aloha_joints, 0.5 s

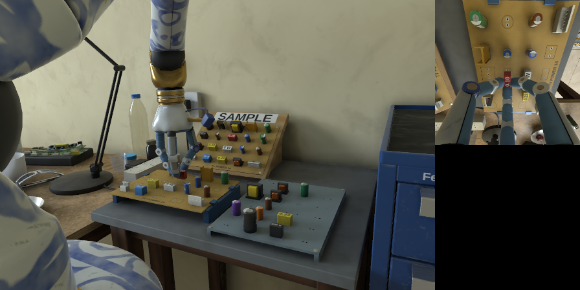R joints 3 48 36 88 -32 55 -107, 546 187 49, -1 -1 -100, -87 49 0, 7, tips 0 -14 145, 11 7 146, -6 3 146. Torso joints 511. Base. Camera -13 -245 277, 84 49 -24, 49 -87 -5
[0.051, 0.833, 0.635, 1.540, -0.565, 0.967, -1.873, 0.05, 0.000, -0.014, 0.145, 0.011, 0.007, 0.146, -0.006, 0.003, 0.146, 0.511, 0.000, 0.000, 0.000]

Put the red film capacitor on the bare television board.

[0.046, 0.848, 0.631, 1.541, -0.575, 0.954, -1.879, 0.00, 0.000, -0.010, 0.144, 0.006, 0.003, 0.143, -0.001, 0.001, 0.143, 0.511, 0.000, 0.000, 0.000]
